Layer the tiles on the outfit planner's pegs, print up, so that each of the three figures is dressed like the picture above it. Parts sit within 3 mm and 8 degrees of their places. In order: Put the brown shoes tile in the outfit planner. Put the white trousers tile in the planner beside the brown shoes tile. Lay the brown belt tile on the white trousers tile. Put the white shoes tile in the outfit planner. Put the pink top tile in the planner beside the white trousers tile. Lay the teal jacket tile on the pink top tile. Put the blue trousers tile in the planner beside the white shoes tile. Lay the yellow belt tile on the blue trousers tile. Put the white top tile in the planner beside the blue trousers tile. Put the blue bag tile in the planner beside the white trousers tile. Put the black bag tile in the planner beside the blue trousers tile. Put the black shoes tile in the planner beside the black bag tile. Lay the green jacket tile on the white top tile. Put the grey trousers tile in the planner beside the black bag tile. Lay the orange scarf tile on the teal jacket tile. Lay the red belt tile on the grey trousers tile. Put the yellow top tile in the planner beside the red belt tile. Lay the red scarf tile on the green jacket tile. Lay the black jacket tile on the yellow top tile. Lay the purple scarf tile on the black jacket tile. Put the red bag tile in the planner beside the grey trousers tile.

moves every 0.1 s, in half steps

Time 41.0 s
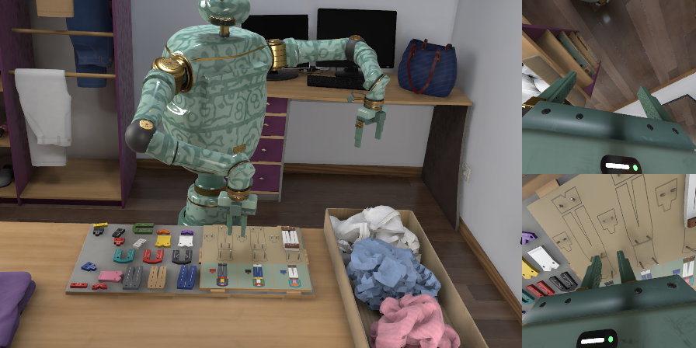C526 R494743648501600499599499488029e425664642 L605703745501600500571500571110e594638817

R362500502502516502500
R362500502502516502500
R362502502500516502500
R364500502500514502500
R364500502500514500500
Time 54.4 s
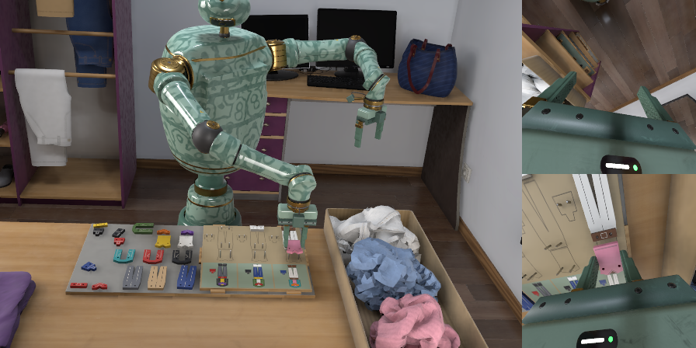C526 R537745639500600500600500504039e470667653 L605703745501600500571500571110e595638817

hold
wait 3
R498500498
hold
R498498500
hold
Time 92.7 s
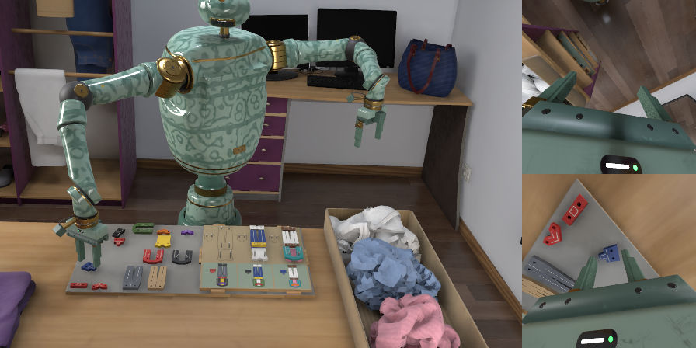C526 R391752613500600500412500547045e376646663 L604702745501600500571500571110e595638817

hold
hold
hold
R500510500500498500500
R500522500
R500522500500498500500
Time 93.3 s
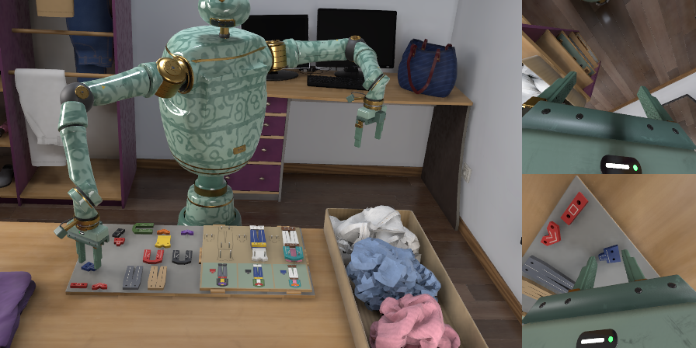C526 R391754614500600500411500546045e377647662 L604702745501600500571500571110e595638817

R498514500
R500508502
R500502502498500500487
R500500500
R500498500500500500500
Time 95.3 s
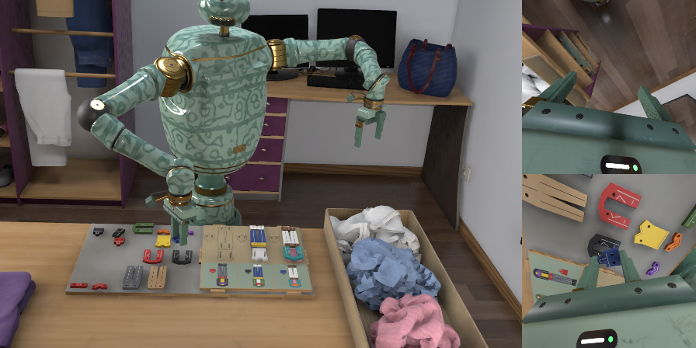C526 R455743636500600500444500583037e390655652 L604702745501600500571500571110e594637817

R623502543500530500500
R625500543500530500500
R623500543500530498500
R623498543500528498500
R623498543500528498500e617524484
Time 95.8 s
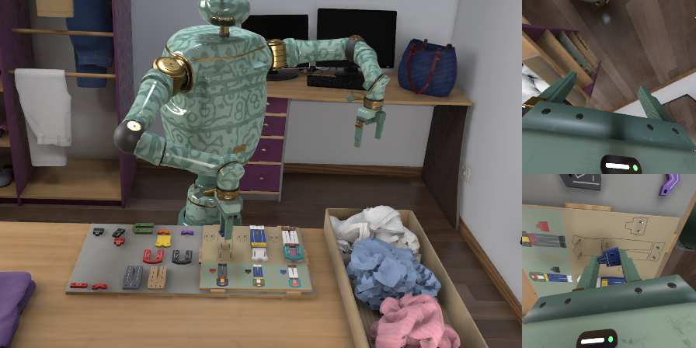C526 R489743648500600500469500595037e417666644 L604702745501600500571499571110e595638817

R623498543500528498500
R621500544500528500500
R621504544500528500500
R613508538498526498500
R578522529498518498500
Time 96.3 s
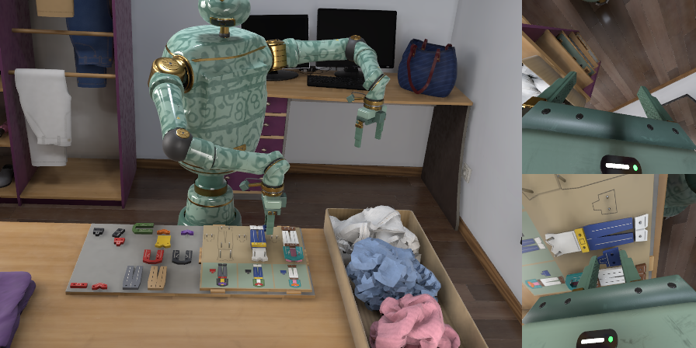C526 R518744659499600500491500600037e450671646 L605703745501600500571500571110e595638817

R539534515500510498500
R510528505
R500512500
hold
hold
hold
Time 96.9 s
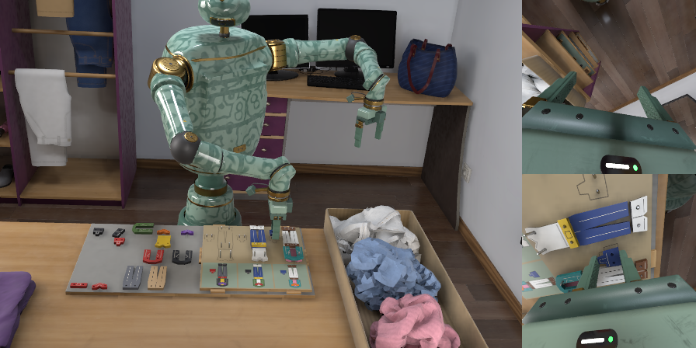C526 R524749661500600500496500600037e455674649 L605703745501600500571500571110e594638817

hold
hold
hold
R498500500
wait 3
R500500500
R500504500500502500500
R500508502
R500510502
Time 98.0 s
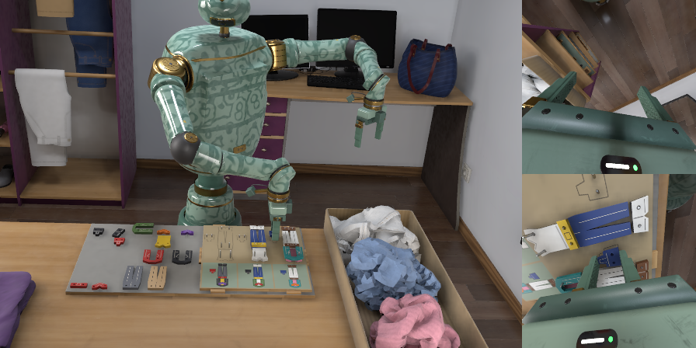C526 R524751661500600500497500600037e455675649 L605703745501600500571500571110e594638817

R500514500
R500516500
hold
R498502500
R498500500
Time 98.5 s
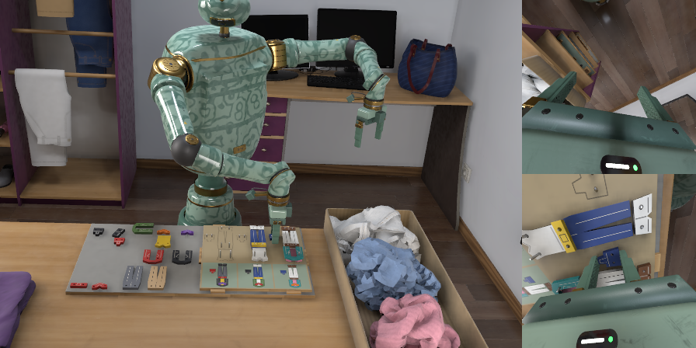C526 R524753661500600500497500600037e456676650 L605703745501600500571500571110e594638817

hold
R500500502500500500510
R500500502500500500508
hold
hold
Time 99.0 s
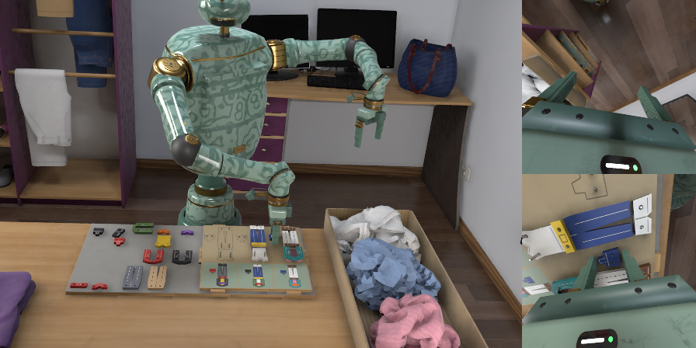C526 R524754661500600500497500600045e456677650 L605703745501600500571500571110e594638817

R498494500
R496472500
R484450499
R444450498
R400464501
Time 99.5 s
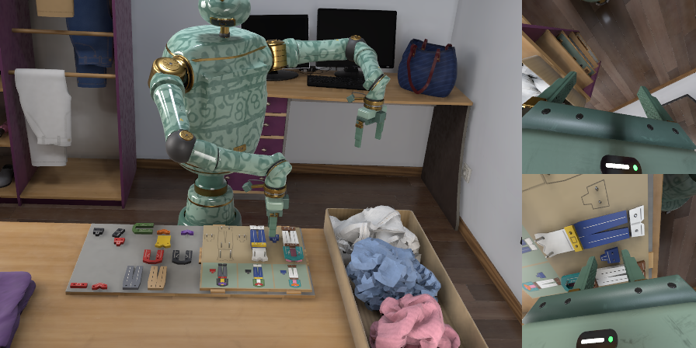C526 R521747661500600500497500600045e450672646 L605703745501600500571500571110e594638817

R372480501
R360494502
R356500504
R356500504
R356500504
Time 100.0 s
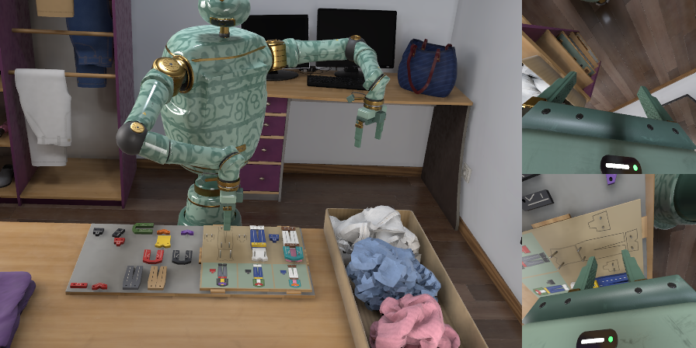C526 R486743661501600500497500600045e415666644 L605703745501600500571500571110e594638817

R356502502
R356500502
R356500504
R358500504
R360500502
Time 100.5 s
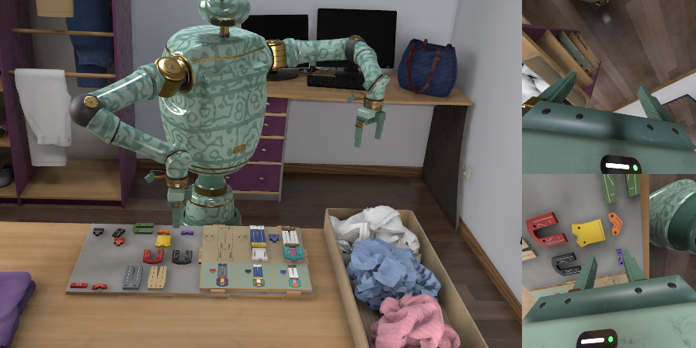C526 R444743661500600500497500600045e382651658 L604702745501600500571500571110e594638817

R358498502
R358498502e436426583
R358500504
R360500504
R362506504502498502500
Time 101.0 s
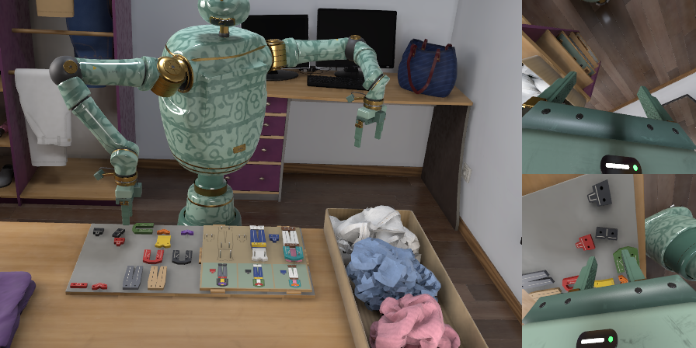C526 R409743661501600500497500600045e365630679 L604702745501600500571500571110e594637817

R374516503e490464533
R412532500e497500508
R456544501
R486534501
R498514498
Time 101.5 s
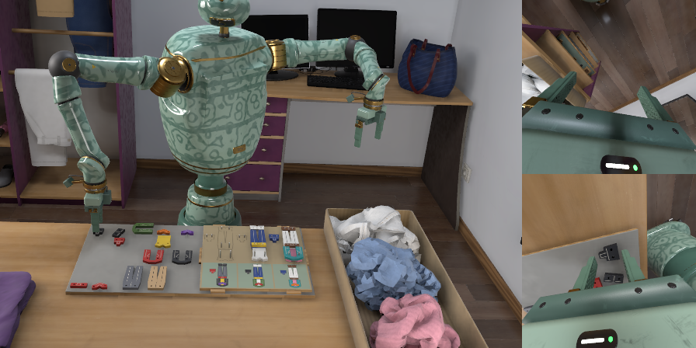C526 R385751661500600500496500600045e365630680 L604702745501600500571500571110e594638817

hold
hold
hold
hold
hold
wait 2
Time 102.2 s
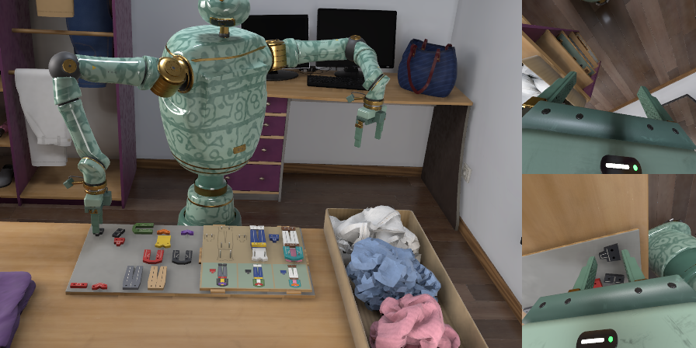C526 R386752661500600500496500600045e365630680 L604702745501600500571500571110e594638817

R502500502
hold
hold
hold
R496506500
R496512500
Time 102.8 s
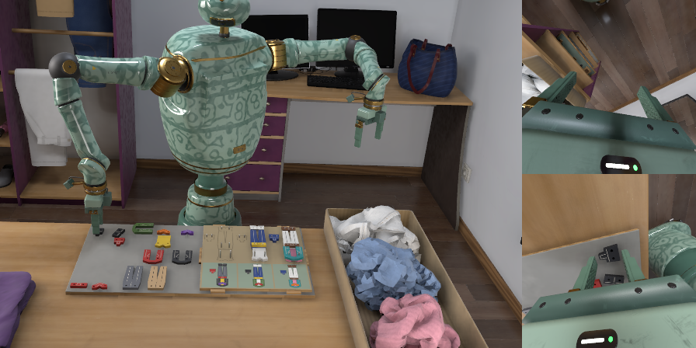C526 R386753661500600500496500600045e365630680 L604702745501600500571500571110e594638817

R498516500
R498518500
R500514500
R500506500500500500487
R500502500
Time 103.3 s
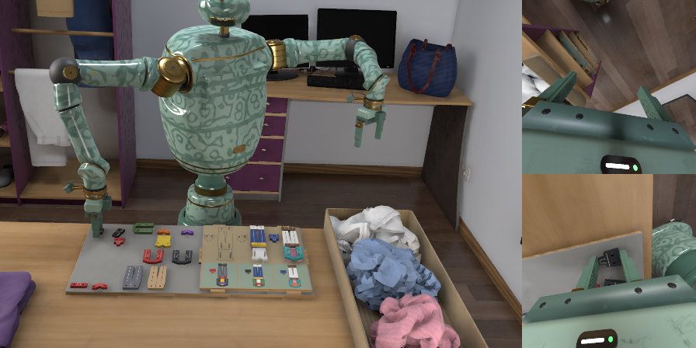C526 R385756661500600500496500600037e366633677 L604702745501600500571500571110e594638817

hold
hold
R500496500
R500474500
R508450501
R540440501e490468531
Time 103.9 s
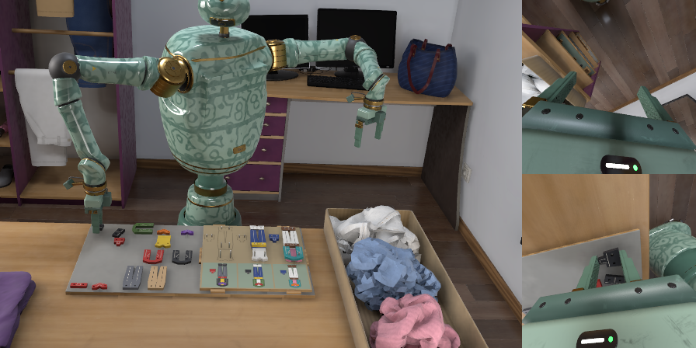C526 R386751661500600500496500600037e365629680 L604702745501600500571500571110e594638817

R576446499
R608468496
R626490495
R634498495
R634500495498502498500
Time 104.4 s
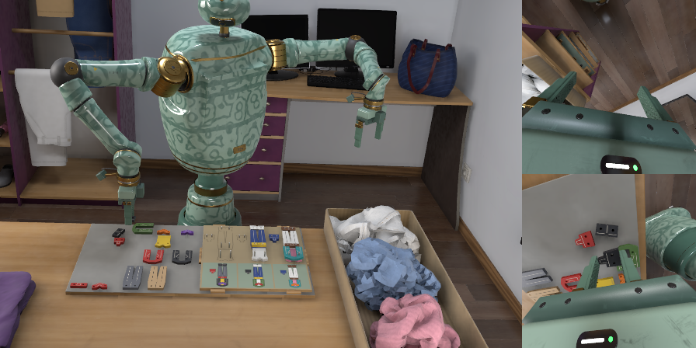C526 R411743661499600501496499600037e368634674 L604703745501600500571500571110e595638817

R634500497
R632500497
R632500495
R632500497
R632500499e604566439
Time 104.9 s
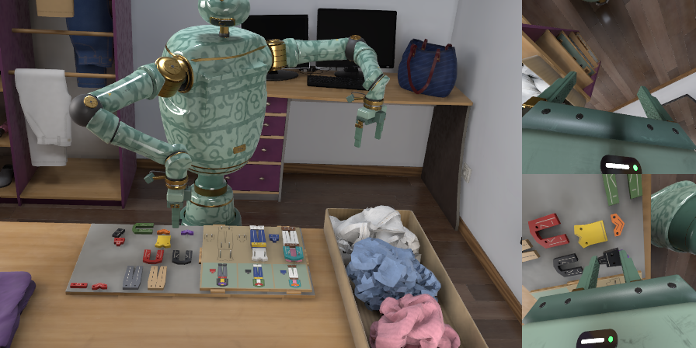C526 R450743660500600500497500600037e387655654 L604702745501600500571499571110e595638817

R632500497e612552444
R632498495
R632500497
R630504499
R620510500
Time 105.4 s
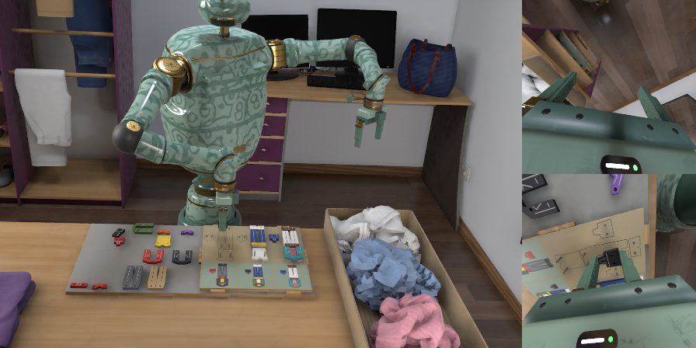C526 R483744659499600500497500600037e419667643 L605702745501600500571499571110e594638817

R584522498
R542532499
R514526499
R500512500
R498504500
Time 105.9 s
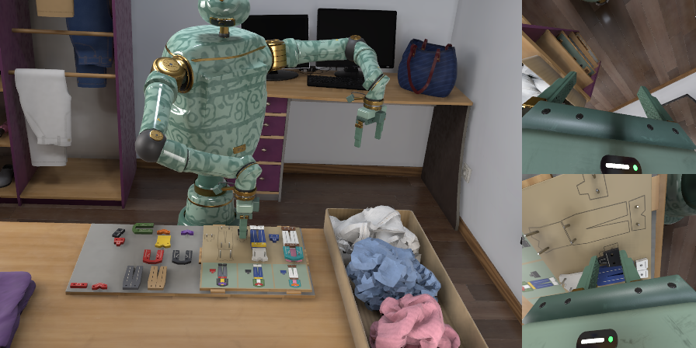C526 R498749659500600500497500600037e431672644 L604702745501600500571500571110e594638817

hold
hold
hold
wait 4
R498500502500498500500
R498502502
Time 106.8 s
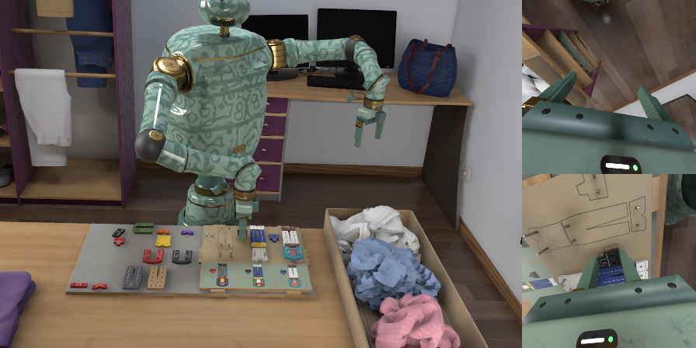C526 R498750660500600500496500600037e431672644 L605703745501600500571500571110e594638817

R498508500
R498512500
R500514500
R500516500
hold
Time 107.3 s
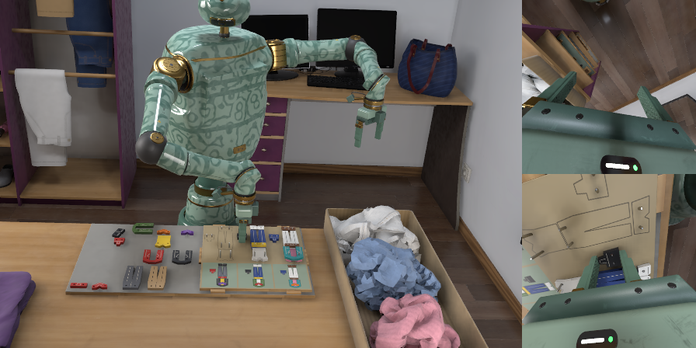C526 R498753659500600500496500600037e432674645 L605703745501600500571500571110e594638817

hold
hold
R500500502500500500510
R500500502500500500505
hold
hold
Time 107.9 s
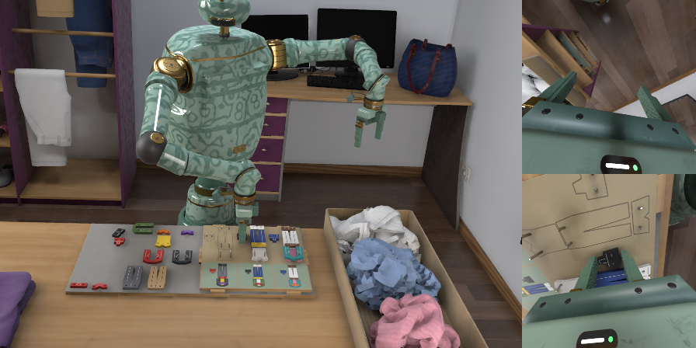C526 R498753660500600500496500600042e432674645 L605703745501600500571500571110e594638817

R498486500
R496464500500502500500
R474450500500516500500
R436454502500536500500
R402468503500554500487
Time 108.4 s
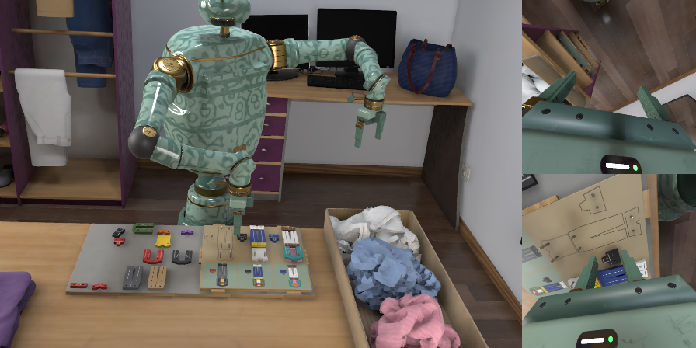C526 R492745660500600500509500600042e424669643 L605703745501600500571500571110e594638817

R380486502500568500500
R370498503500574500500
R366500505500576500500
R366500505500574500500
R368500505500574502500
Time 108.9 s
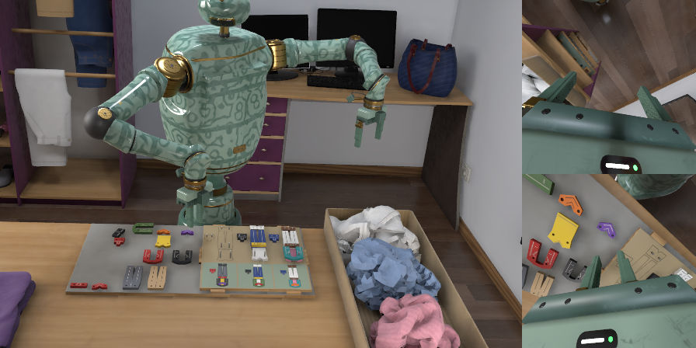C526 R457743660501600500569500572029e392658651 L605703745501600500571500571110e594638817

R368500505500574502500
R368500505500574500500
R368498505500574500500
R366498505502576502500e437428577
R372504505502572502500e451440572
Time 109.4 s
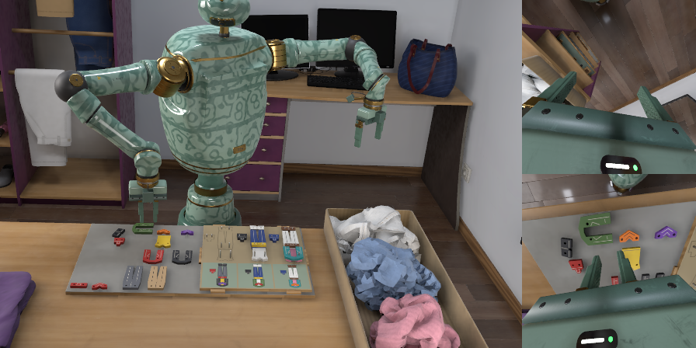C526 R422743661500600500600500509029e370638670 L604702745501600500571500571110e594638817

R380514504500568500500e466456561
R406528505500552500500
R448540504500528500500
R480538501500510502500
R496520500
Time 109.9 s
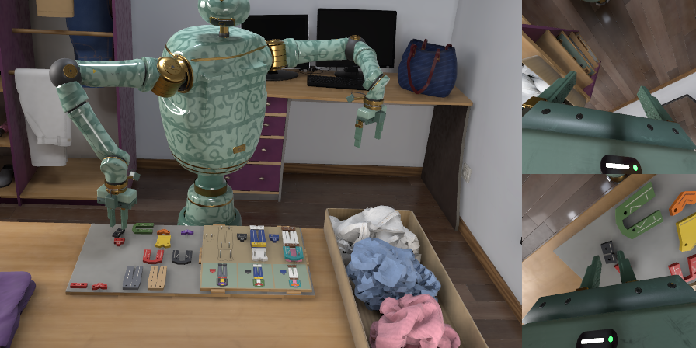C526 R402750662500600500596500471029e366634676 L604702745501600500571500571110e594638817

R500506500
hold
R500500500500500500500
hold
hold
hold
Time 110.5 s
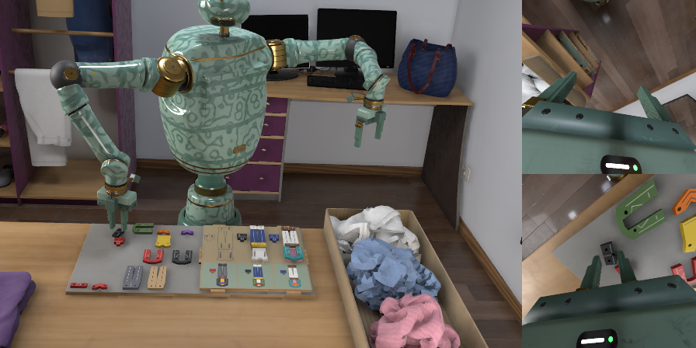C526 R402752662500600500595500470029e367635675 L604702745501600500571500571110e594638817

R500510500
R498520500
R498520500
R498516500
hold
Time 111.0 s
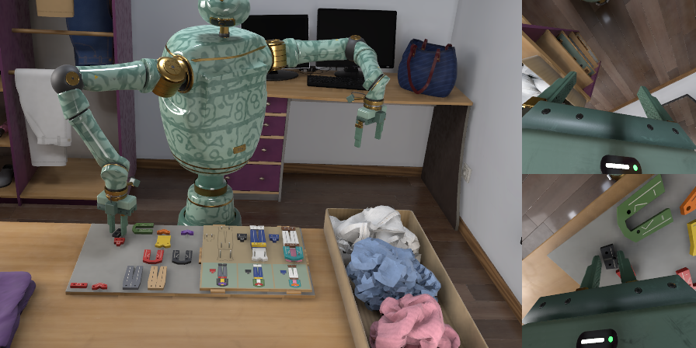C526 R401756662500600500595500470029e368638673 L604702745501600500571500571110e594638817

R500502500500500500487
R500500500
hold
hold
R500496500
R502472502
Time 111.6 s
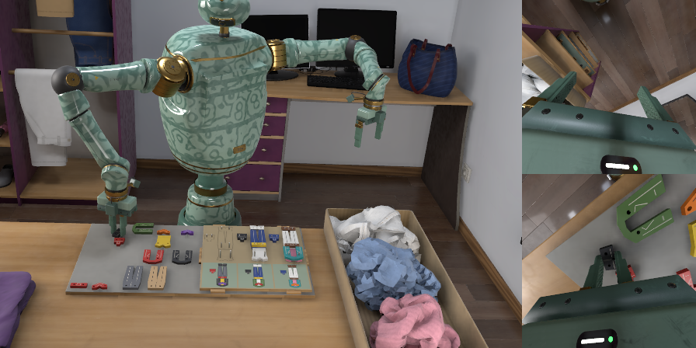C526 R401756661500600500595500470021e368638673 L604702745501600500571500571110e594638817

R508448501500494500500
R538440505500474500500
R573446511500452500500
R605468515500432500500
R625490515500418500500
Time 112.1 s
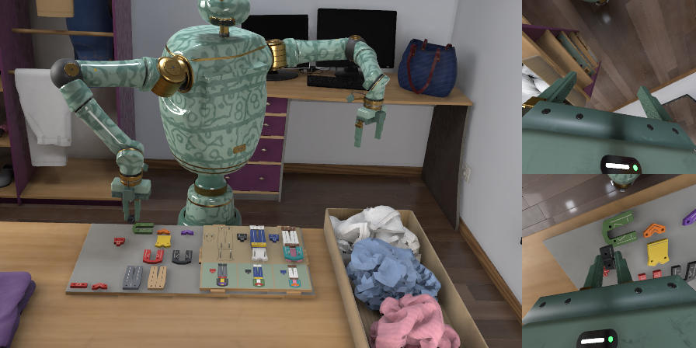C526 R412744663500600500600500495021e368635673 L604702745501600500571500571110e594638817

R633500515500412500500
R635500517500412498500
R636498519500412498500
R634498519500412498500e598580433
R634500517500412500500e616570436
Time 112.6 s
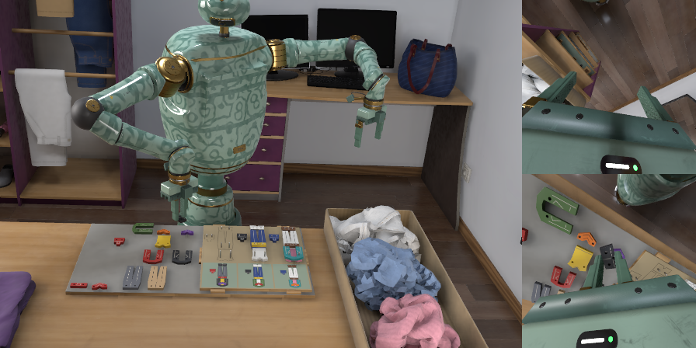C526 R452743669500600500565500576021e388657654 L604702745501600500571500571110e595638817

R632500517500414500500
R628504517500416500500
R617510516500424500500
R579524512500448500500
R539534507500474498500
